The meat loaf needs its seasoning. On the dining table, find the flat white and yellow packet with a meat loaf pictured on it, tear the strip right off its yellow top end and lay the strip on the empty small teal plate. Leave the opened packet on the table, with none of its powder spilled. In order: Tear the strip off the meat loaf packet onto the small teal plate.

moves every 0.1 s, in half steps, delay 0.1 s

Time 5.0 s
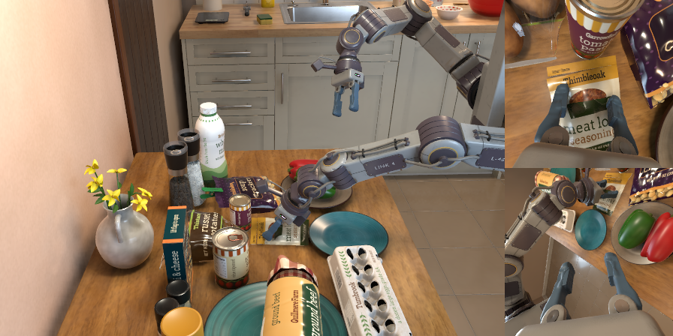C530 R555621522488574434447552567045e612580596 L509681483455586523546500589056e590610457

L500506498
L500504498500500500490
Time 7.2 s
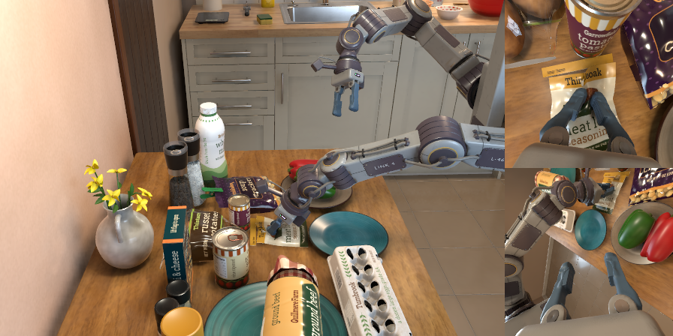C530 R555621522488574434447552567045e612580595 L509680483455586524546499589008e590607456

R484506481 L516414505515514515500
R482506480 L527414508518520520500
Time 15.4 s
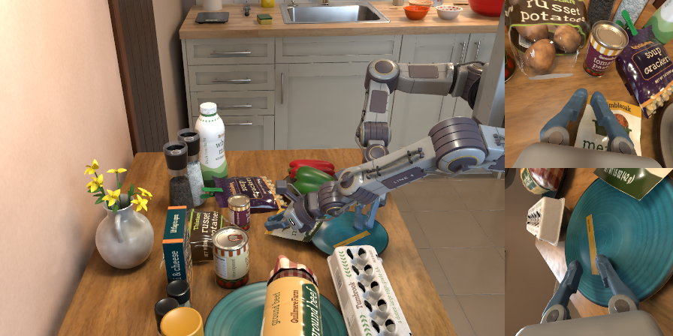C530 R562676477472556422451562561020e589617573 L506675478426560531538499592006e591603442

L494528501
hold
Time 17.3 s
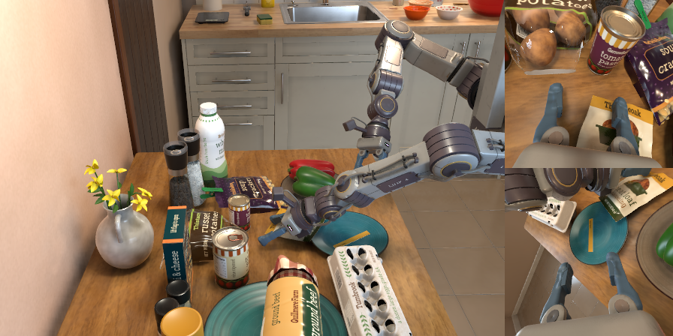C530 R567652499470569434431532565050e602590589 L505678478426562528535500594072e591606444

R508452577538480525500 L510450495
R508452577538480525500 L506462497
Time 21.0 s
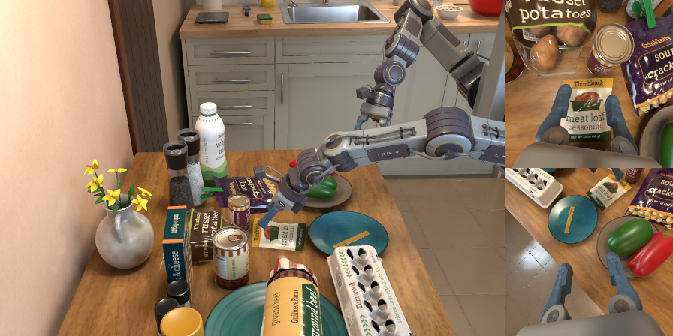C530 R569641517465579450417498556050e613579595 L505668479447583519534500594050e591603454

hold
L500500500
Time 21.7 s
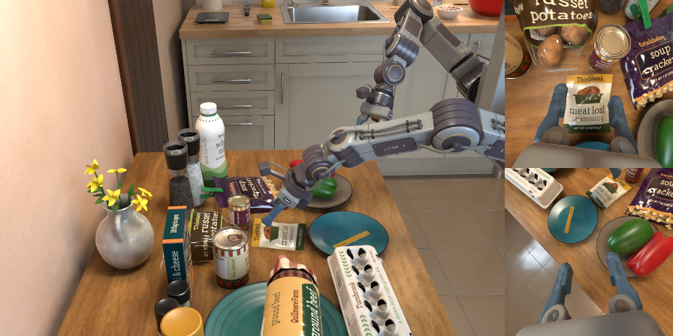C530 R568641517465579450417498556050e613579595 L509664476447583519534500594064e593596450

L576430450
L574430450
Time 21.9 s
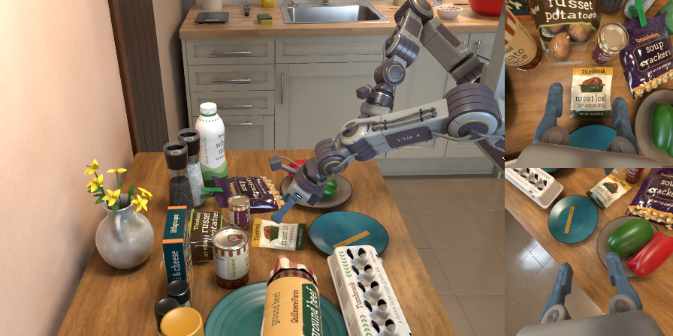C530 R569641517465579450417498556050e613579595 L516657471447582519534500594072e600584443

L574430450
L562440459
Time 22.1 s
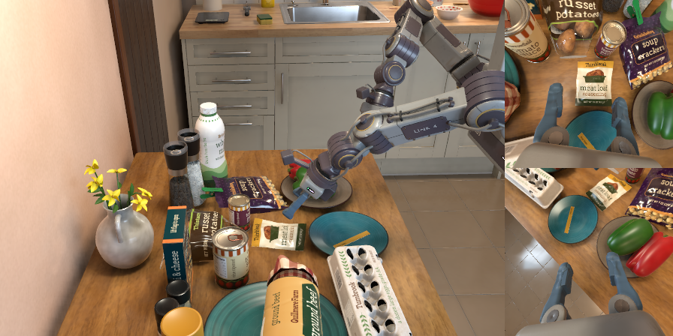C530 R569641517465579450417498556050e613579595 L520653468447582519534500594072e602580441

L540462473
hold
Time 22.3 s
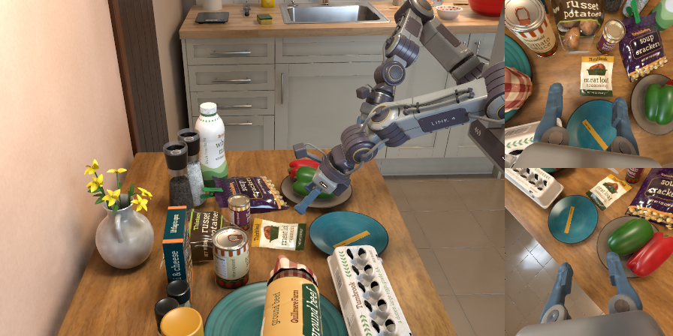C530 R569641517465579450417498556050e613579595 L526647465447582519534500594072e608575436

hold
hold
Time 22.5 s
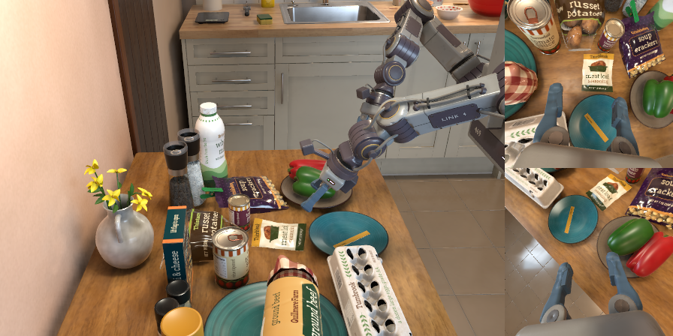C530 R569641517465579450417498556050e613579595 L528645463447583519534500594072e610573435

hold
hold
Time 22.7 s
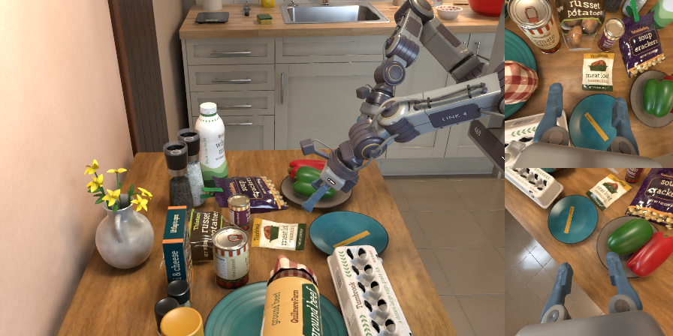C530 R569641517465579450417498556050e613579595 L528645463447583519534500594072e610573435

hold
hold
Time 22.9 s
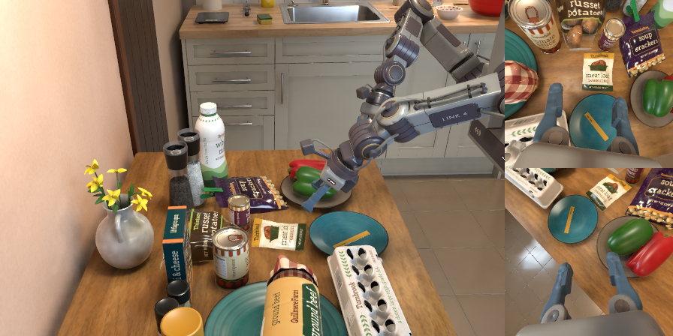C530 R569641517465579450417498556050e613579595 L528645463447583519534500594072e610573435

hold
hold
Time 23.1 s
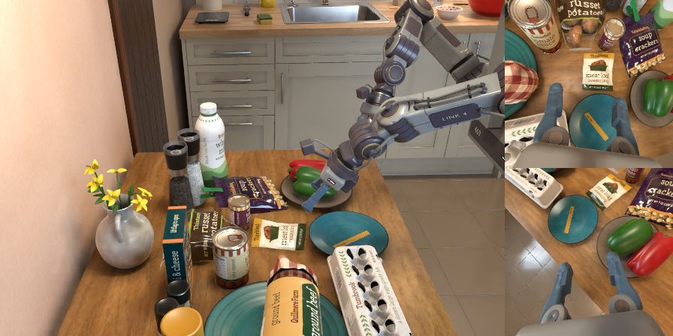C530 R569641517465579450417498556050e613579595 L528645463447583519534500594072e610573435

hold
hold
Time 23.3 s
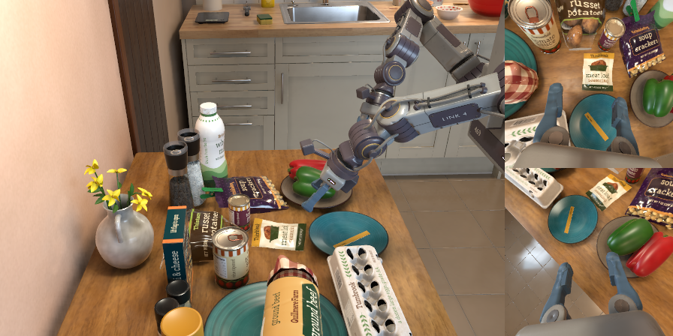C530 R569641517465579450417498556050e613579595 L528645463447583519534500594072e610573435

done
